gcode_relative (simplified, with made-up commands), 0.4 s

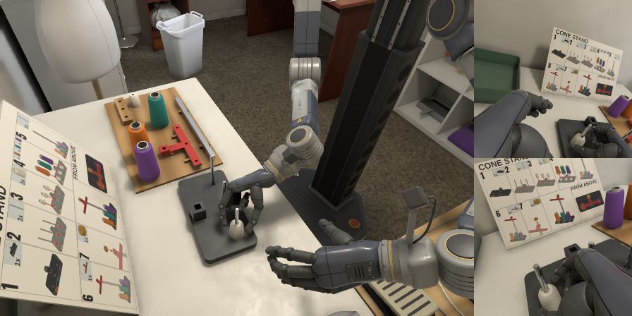R 596 151 51, 59 46 -66, 62 -79 0, 26, tips 16 18 124, 15 74 125, 7 44 66, -10 41 58, -22 41 52. L 573 298 170, -9 -82 -57, -99 11 0, 96, tips 15 12 123, 21 -106 124, 4 -106 125, -13 -107 122, -28 -104 102. Base. Camera 843 442 663, -44 -53 -72, -79 61 3

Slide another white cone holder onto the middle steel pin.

T1 G91 G1 X-0.8 Y-1.2 Z6.8 A0.0 B0.0 C0.0 S27.7
T1 M100 (middle) -0.3 -0.9 3.8
T1 M100 (ring) 0.1 2.2 3.9
T1 M100 (little) 0.8 -3.6 3.8
